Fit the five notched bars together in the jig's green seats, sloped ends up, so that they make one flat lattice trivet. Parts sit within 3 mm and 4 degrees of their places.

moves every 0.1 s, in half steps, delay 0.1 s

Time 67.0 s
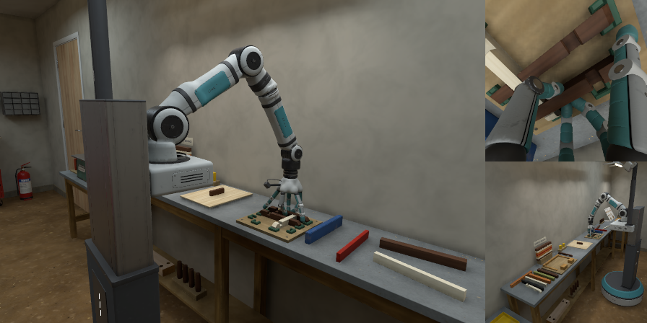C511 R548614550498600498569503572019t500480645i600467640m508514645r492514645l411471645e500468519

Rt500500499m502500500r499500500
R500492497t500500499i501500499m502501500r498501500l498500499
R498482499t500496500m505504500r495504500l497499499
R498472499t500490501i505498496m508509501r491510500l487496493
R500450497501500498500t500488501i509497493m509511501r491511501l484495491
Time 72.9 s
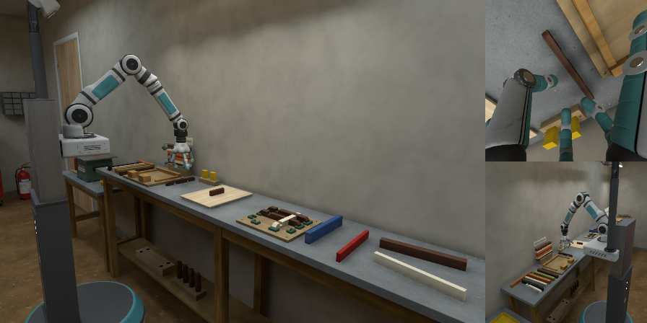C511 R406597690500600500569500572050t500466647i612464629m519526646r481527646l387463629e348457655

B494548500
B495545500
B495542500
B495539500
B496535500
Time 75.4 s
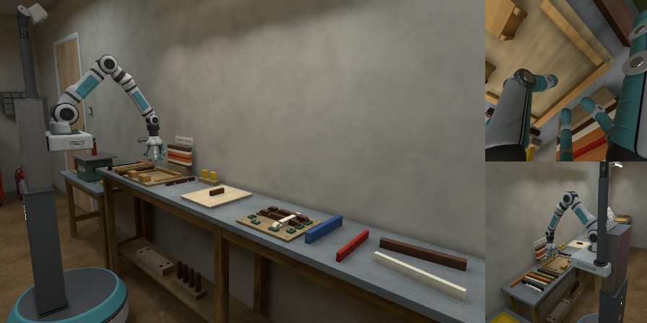C511 R353593739505600503587494548050t500466647i612463629m519526646r481527646l387463629e302451693

R421498559506550492500
R426498555506550492500
R430498553505548493500
R434498551503548492500
R431498552501548491500
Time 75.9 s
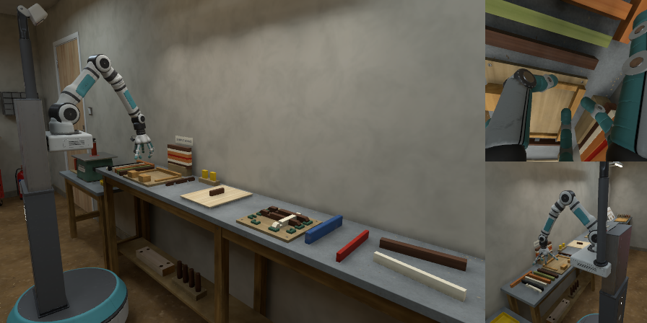C511 R332593756515599502599485503050t500466647i612463629m519526646r481527646l387463629e290450701

R426498555501550491500
R423498560501554491500
R414502566500556490500
R407506571498556489500
R409510573497552490500
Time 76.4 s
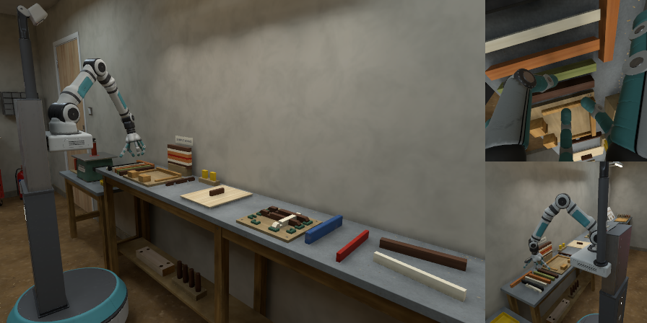C511 R310594773524597492586475455050t500466647i612463629m519526646r481527646l387463629e277457715

R415516567497544493500
R433524553499534494500
R452530537500522497500
R474530519500512500500
R492526504
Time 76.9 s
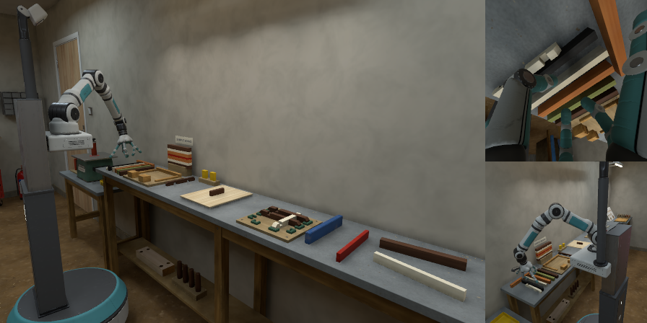C511 R291600788525595481565469431050t500466647i612463629m519526646r481527646l387463629e269471727

R500512497
R501502496
hold
R500498497
R500500497
R501506496
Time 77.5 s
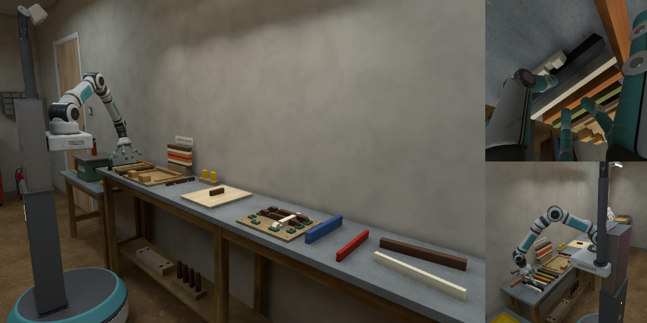C511 R291603789525595481565469430050t500466647i612463629m519526646r481527646l387463629e269472727

R500516493
R500528493500500497500
R500534493
R501528496
R501516498
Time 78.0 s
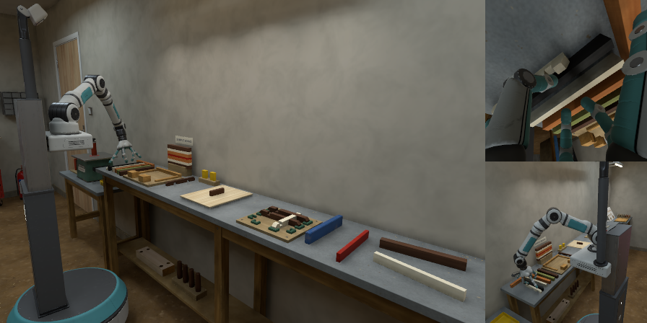C511 R291610788526595480564468430050t500466647i612463629m519526646r481527646l387463629e269477730

R500506497
hold
hold
hold
R502498504502498501500
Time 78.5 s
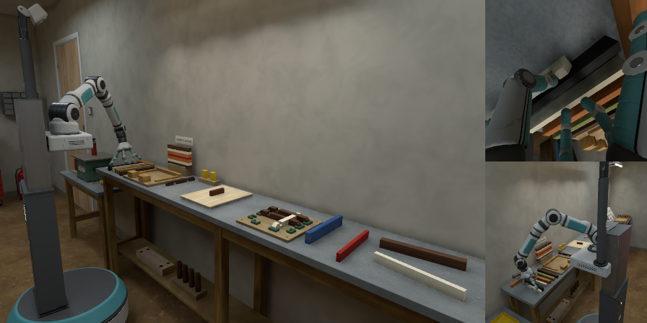C511 R291612788526595481564468430050t500466647i612463629m519526646r481527646l387463629e269477730

R505496511502494501500
R507496517502490501500
R508498523500488500500
R511498530500486500500
R510498534500482500500
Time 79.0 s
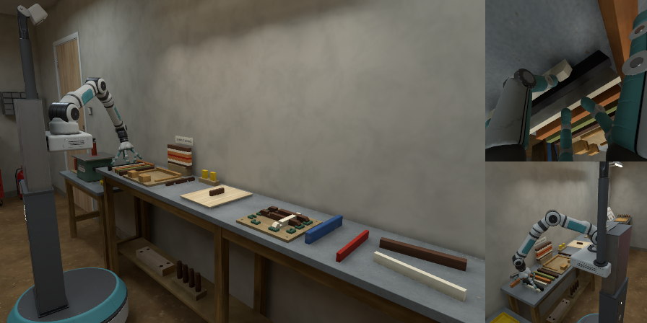C511 R293612793526595483570469436050t500466647i612463629m519526646r481527646l387463629e270479731

R509498536500482500500
R506498536500482500500
R506498536502482501500
R505498538502482501500
R504498532501482498500
